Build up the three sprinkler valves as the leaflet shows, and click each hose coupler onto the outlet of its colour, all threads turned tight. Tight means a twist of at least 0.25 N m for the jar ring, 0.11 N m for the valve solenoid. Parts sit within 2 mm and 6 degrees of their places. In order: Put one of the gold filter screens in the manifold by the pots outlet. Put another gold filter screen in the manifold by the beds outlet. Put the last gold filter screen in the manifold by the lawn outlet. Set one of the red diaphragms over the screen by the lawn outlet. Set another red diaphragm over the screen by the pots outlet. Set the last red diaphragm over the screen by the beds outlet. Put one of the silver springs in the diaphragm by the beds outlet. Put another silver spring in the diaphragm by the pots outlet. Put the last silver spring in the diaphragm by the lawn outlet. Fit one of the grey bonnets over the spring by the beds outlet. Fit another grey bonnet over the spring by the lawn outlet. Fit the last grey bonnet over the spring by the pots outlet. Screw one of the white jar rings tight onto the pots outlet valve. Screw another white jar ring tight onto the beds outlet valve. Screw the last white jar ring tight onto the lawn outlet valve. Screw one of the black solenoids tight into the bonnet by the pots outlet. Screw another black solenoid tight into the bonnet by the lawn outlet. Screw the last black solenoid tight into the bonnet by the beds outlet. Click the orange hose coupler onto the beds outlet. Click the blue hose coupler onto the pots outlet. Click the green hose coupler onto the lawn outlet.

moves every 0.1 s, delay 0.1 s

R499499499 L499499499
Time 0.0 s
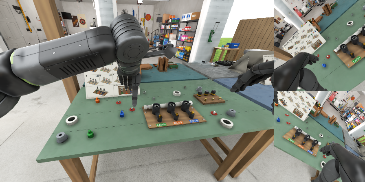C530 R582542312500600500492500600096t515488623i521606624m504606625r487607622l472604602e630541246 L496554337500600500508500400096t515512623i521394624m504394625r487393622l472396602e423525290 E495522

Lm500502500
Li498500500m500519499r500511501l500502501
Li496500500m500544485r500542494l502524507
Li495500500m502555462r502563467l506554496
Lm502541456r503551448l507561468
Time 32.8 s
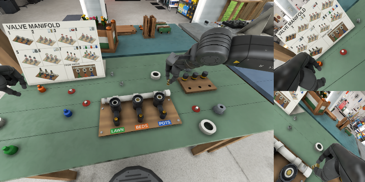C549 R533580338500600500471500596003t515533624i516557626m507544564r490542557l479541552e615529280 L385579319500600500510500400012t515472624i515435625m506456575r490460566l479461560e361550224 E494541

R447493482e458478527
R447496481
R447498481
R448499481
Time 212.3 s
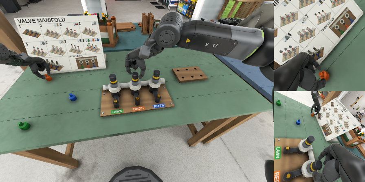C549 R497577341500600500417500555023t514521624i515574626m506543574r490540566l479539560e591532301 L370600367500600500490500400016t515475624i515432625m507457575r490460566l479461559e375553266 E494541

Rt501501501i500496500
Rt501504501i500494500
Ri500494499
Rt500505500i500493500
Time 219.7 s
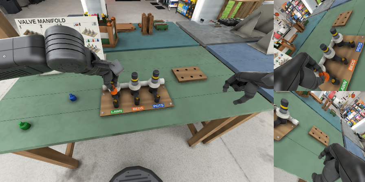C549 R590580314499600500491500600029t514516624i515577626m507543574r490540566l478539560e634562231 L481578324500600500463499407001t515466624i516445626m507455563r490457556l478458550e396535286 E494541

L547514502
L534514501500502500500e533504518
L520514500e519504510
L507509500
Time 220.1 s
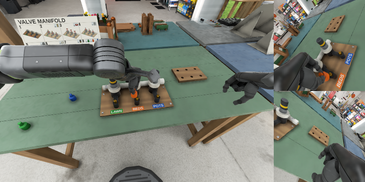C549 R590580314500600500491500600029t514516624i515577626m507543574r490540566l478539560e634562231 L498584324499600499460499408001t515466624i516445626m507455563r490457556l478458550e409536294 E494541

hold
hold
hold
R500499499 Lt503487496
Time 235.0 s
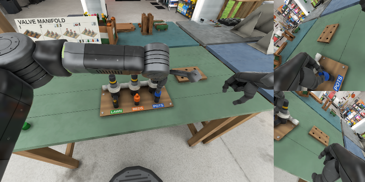C549 R590580314500600500491500600029t514516624i515577626m507543574r490540566l478539560e634562231 L523586329500600500460500408000t515465624i516443625m507455563r490457555l478458551e433535300 E494541

L501501498501500500500
L501504498503500500500
L501507498
L500507499
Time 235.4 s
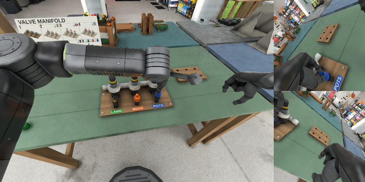C549 R590580314500600500491500600029t514516624i515577626m507543574r490540566l478539560e634562231 L524588328500600502460502408000t515465624i516443625m507455563r490457555l478458551e434535300 E494541

L499507500
L499506500
hold
L499500499
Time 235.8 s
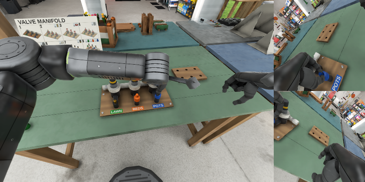C549 R590580314500600500491500600029t514516624i515577626m507543574r490540566l478539560e634562231 L524591328500600503460502408000t515465624i516443625m507455563r490457555l478458551e434537301 E494541

hold
hold
L499502499
L499506499
L499508499
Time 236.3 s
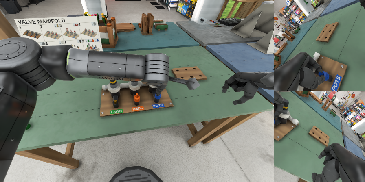C549 R590580314500600500491500600029t514516624i515577626m507543574r490540566l478539560e634562231 L524591328500600503460503408000t515465624i516444625m507455563r490457555l478458551e434537301 E494541

L499511499
L499513499
L498514499
L498515499
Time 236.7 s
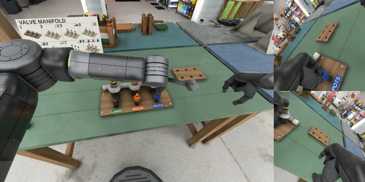C549 R590580314500600500491500600029t514516624i515577626m507543574r490540566l478539560e634562232 L525592329501600504460504408000t514465624i516444625m507455563r490457555l478458551e434538302 E494541

L498516499t501493498i501508498r500500501e501504501
Lt501495499i501507498m500500502r500501502l501501502
L498514499
L498509499i501506498m500501503r500501503l501501503
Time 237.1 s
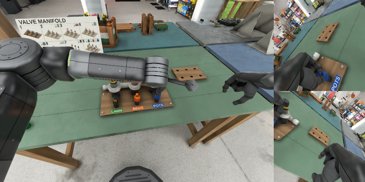C549 R590580314500600500491500600029t514516624i515577626m507543574r490540566l478539560e634562232 L525592329501600504461504408001t514465624i516443625m507455564r490458557l478459552e434538301 E494541

L498503499
L498498499
L498494499
Lt501493498i501508498m500500501
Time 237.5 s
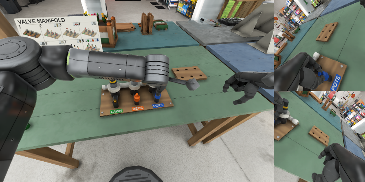C549 R590580314500600500491500600029t514516624i515577626m507543574r490540566l478539560e634562231 L524591328500600503460503408000t514465624i516443625m507456566r490458559l479459554e434537300 E494541

L499495499t501491497i501510497
Lt501490497i502511496m500499499r500500499l500500499
Lt501489497i502513496r500500498l500500498
Lt501488496i502514495m500499498l500499498
L499499499t501487496m500500498r500499498l500499498
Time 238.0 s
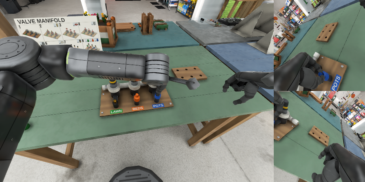C549 R590579314500600500491500600029t514516624i515577626m507543574r490540566l478539560e634562231 L524591328500600502460502408000t515465624i516443626m507455565r490458558l478459553e434537300 E494541

Lm500500498
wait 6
Lt501491498i502509497r500500499
L499497499t500497499i500503499r500500499
L498496499t500501500i500499500r500500501
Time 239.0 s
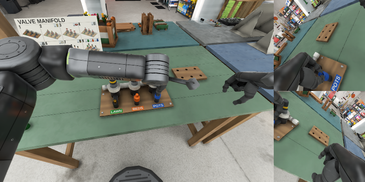C549 R590580314500600500491500600029t514516624i515577626m507543574r490540566l478539560e634562231 L524591328500600503460502408000t515465624i516444626m507455563r490457556l478458551e434537300 E494541

Lt500501500i500499500r500500501
Lt500502500i500499500
Lt500502500i500498500
Lt500506499i499493499m500500502r500501501l500501501
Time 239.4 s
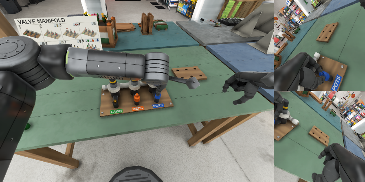C549 R590580314500600500491500600029t514516624i515577626m507543574r490540566l478539560e634562231 L524590328500600503460503408004t514467625i516441626m507455563r490457557l478458551e434537300 E494541

Lt501508500i499489499r500502503l501502503
Lt500506500i499492499m500501507r500501503l500501503
Lm500501504r500503504l501501505
Lt500501500r500501506
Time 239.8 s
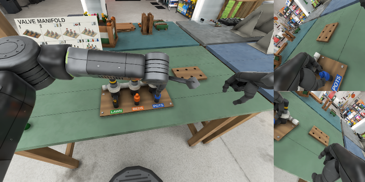C549 R590580314500600500491500600029t514516624i515577626m507543574r490540566l478539560e634562231 L524590328500600503460503408015t515474624i515431625m507456568r490459560l478460554e434537300 E494541

Lm499500502l500500503
L499497499l500500502
L496490498m500500502
L490484497m500500502r500500501
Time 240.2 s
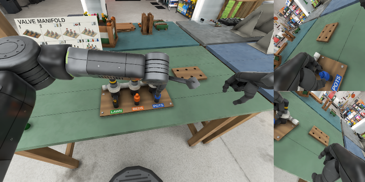C549 R590580314500600500491500600029t514516624i515577626m507543574r490540566l478539560e634562231 L524590328500600502460502408016t515474624i515431625m506457570r490460565l478460558e433536300 E494541

L474483494m500500502l501500501
L459486490m500500502
L448490487m500500502e451495487
L444493486m500500502e446495482
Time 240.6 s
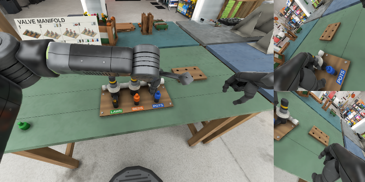C549 R590580314500600500491500600029t514516624i515577626m507543574r490540566l478539560e634562231 L512584325500600503460503408016t515475624i515431625m506457572r490460566l479460559e419533297 E494541

L443496486e445499478
L442498486e447503474
L443499485e448506470
L444499486499500500500e449506465
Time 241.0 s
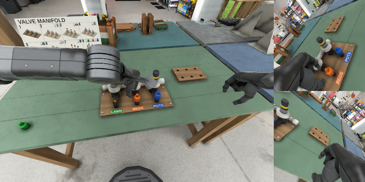C549 R590580314500600500491500600029t514516624i515577626m507543574r490540566l478539560e634562231 L489583320501600503460503408016t515475624i515431625m506457574r490460566l479460559e396534286 E494541

L444499486e452507460
L443499486499500501500e454508455
L443500486499500501500e456510450
L442500486
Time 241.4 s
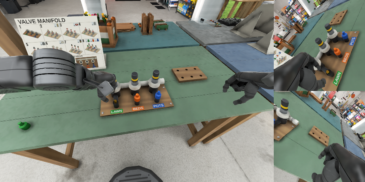C549 R590580314500600500491500600029t514516624i515577626m507543574r490540566l478539560e634562231 L469583315501600503460503408016t515475624i515431625m506457574r490460566l479460559e381537273 E494541

L442499486
L443500486
L443501487499500500500
L443501487
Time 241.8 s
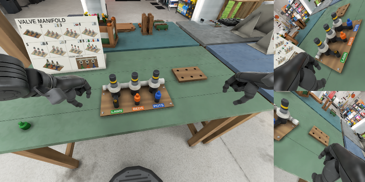C549 R590580314500600500491500600029t514516624i515577626m507543574r490540566l478539560e635562231 L446583310500600502460502408016t515475624i515431625m506457574r490460566l479460559e366543249 E494541

L444503487499500501500
L443506486
L444508487
L444509487
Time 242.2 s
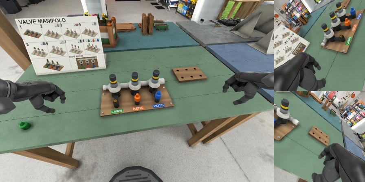C549 R590580314500600500491500600029t514516624i515577626m507543574r490540566l478539560e635562231 L422584304500600501461501408016t515475624i515431625m506457574r490460566l479460559e360549224 E494541

L444511487
L445511488e505510463
L449511489499500501500e505509472
L454511490e505508478
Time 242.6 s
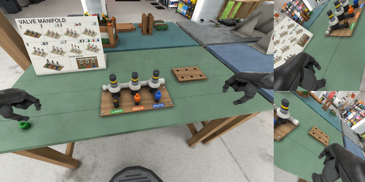C549 R590579314500600500491500600029t514516624i515577626m507543574r490540566l478539560e635562231 L397589298500600501461501408016t515475624i515431625m506457574r490460566l479460559e362554203 E494541

L468512493
L480512496
L491507499
hold
